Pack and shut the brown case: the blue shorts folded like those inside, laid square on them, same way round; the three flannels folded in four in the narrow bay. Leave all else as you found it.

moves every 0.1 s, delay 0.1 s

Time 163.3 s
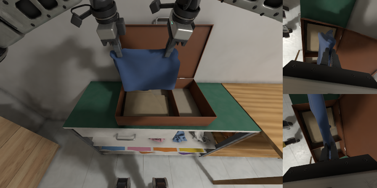C547 R526544350489594531501469595007e592510295 L478544350509595531501469595008e414518301 E500546

R505503527504500499500 L504503528504500500500
R502504527504501499500 L501504527504500500500
R500505528504500500500 L500505528504500500500e509500503
R500505528504500500500 L500505528504500500500
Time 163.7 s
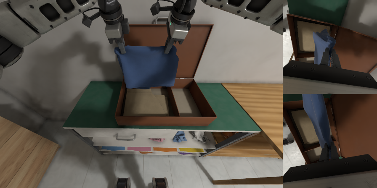C547 R528546362490593536501464593007e588511298 L480546363509593536501464593009e420518304 E500546

R501505528504500500500 L500504528504500500500
R500505528504500500500 L500505527504500500500
R500505527504500500500 L500505527504500499500
R500506527504500500500 L500506527504500499500
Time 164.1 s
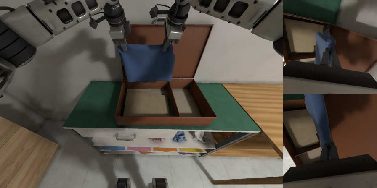C547 R528549376490590541501458591007e582514301 L480549377509591541501459591009e425519305 E500546

R500512525 L501512525504500500500
R501518523502500500500 L501518524
R501522523 L500521523
R500520521502501500500 L500520521502500500500
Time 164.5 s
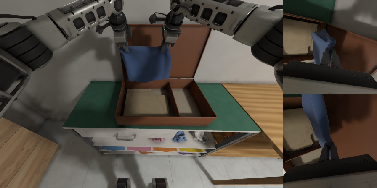C547 R528554386490589544501456590007e576517304 L481554387509589544501456590008e432522307 E500546

R500512512 L500512512
L500503503
hold
hold
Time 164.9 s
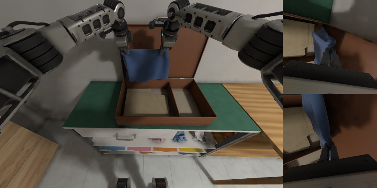C547 R528560392490589545502455589007e572521306 L481560392509589545501455589008e437525308 E500546

hold
hold
R500499500
R500500500 L500500500
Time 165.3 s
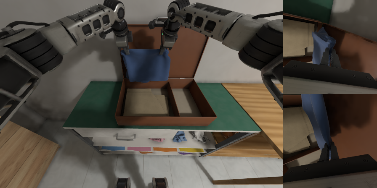C547 R529560392490589545502455589007e572520306 L481560392509589545501454589008e437525308 E500546

R499506500 L500506500
R500513500 L500513500
R500515501 L500515501499500500500
R500515501499500500500 L500515501
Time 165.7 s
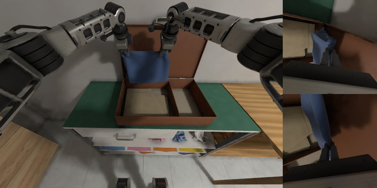C547 R528563392490589545502455589007e572522306 L481563392509589545501455589008e436526308 E500546

R500515500 L501515500
R500515500 L500515500
R500515500 L500514500500500500500
R500515499499500500500 L500514499499500500500e499504500
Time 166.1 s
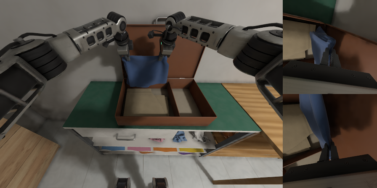C547 R528569392490589544502456590007e572525306 L481569393509589544501455590008e436530309 E500546

R500513494498500500500 L499513494498500500500e494504499
R500511487498500500500 L499511488498500500500e489504499
R501511484497500500500 L500511484497500500500
R500510484497500500500 L500510483497500500500
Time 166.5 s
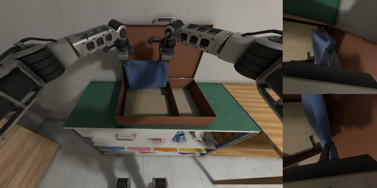C547 R528576388490590542502458591007e574528306 L481576389509591542501458591008e434532308 E500546

R500511484497500500500 L500511484497500500500
R500510485497500500500 L500511485497500500500
R500510486497500500500 L500510485497500500500
R500510486498500500500 L499510486497500500500
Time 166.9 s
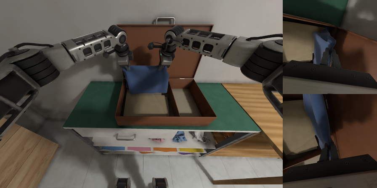C547 R528581382490592538501462593007e579529305 L481581382509592537501462593008e429535307 E500546

R500510487498500500500 L500510487
R500510488497500500500 L500509488498500500500
R500509487497500500500 L500509488497500500500
R500509487498500500500 L500510487
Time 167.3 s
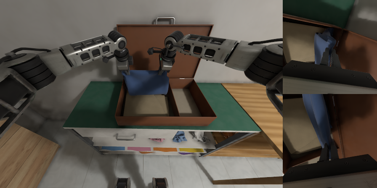C547 R528585377490593535501465594007e582531304 L480585377509593535501465594008e425537306 E500546

R500510488498500500500 L500510487498500500500
R500509488498500500500e505500499 L499508489498500500500
R500505493498500500500e503499499 L499505493498500500500
R500501498e501500500
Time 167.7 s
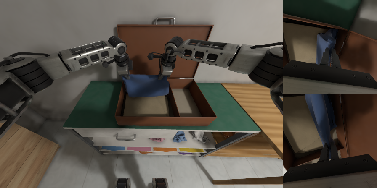C547 R528590371490594531501469595007e584532303 L480590371509595531501469595008e423540305 E500546

Re500500500
hold
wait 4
R500500499 L500500499
R500503494499500500500 L500503494499500500500
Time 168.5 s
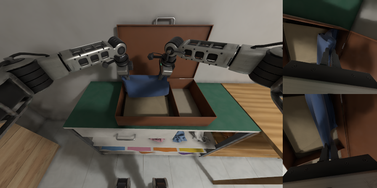C547 R528590371490595531501469595007e585532303 L480590371509595531501469595008e422540305 E500546

R500507489498500500500 L500507489498500500500
R500509487498500500500 L500508487498500500500
R500509487498500500500 L500508487498500500500
R500508487498500500500 L500508487498500500500e494501498
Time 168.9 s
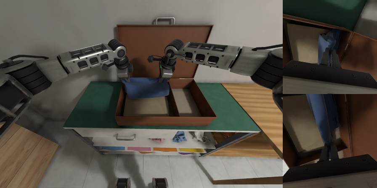C547 R528592367490595529501471596007e586533302 L480592367509595528501471596008e421541305 E500546

R500509487497500500500 L500509487498500500500e494500498
R500512487497500500500 L500511487497500500500
R500514487497501500500 L500514487497500500500
R500515487497500500500 L499516487497500500500
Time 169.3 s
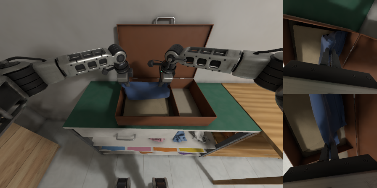C547 R528596362490596526501474597007e588534301 L480595362509596526501474597008e418542304 E500546

R500515487497500500500 L499516487497500500500
R500516487497500500500 L500515487497500500500
R500515488497500500500 L500514487497500500500
R500509492 L500508492498500500500
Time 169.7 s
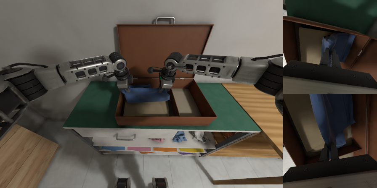C547 R528603355490597521501479598007e590537300 L480603356509597521501479598008e417545302 E500546

R500502497499500500500 L500503498
hold
hold
hold
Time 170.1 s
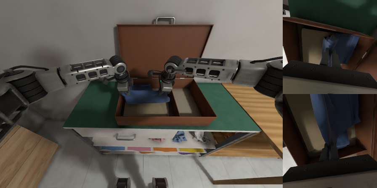C547 R528606353490598519501481598007e590538300 L480606354509598519501481598008e416546302 E500546

R500505495499500500500 L499504495499500500500
R500510490498500500500 L499509490497500500500
R500511488497500500500 L500511488497500500500
R500510488497500500500 L500510488497500500500
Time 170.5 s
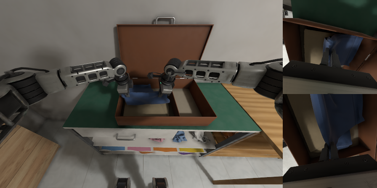C547 R528608351490598518501482598007e591539299 L480608352509598517501483598008e416547302 E500546

R500511488497500500500 L499511488497500500500
R500511488497500500500 L500511488497500500500
R500511488497500500500 L500511488497500500500
R500511489497500500500 L500511488497500500500
